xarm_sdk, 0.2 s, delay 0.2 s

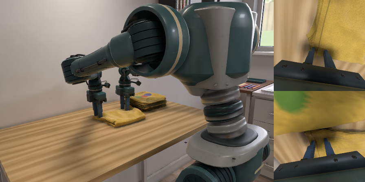R 562 -82 821, 0 6 -100, -100 -1 0, 30. L 567 84 823, 1 -4 -100, -100 -1 -1, 30. Base. Camera -342 607 1186, 74 -64 -23, -66 -75 -2
right.set_servo_cartesian([561.7, -82.3, 821.0, -179.9, 3.3, -89.2])
right.set_gripper_position(232)
left.set_servo_cartesian([566.6, 83.6, 822.9, -179.4, -2.5, -89.4])
left.set_gripper_position(228)
base.move(0.0, 0.0, 0.0)

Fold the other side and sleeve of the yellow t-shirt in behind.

right.set_servo_cartesian([561.6, -82.2, 816.6, -179.9, 3.3, -89.2])
left.set_servo_cartesian([566.6, 83.2, 817.9, -179.5, -2.5, -89.4])
base.move(0.0, -0.1, 0.0)
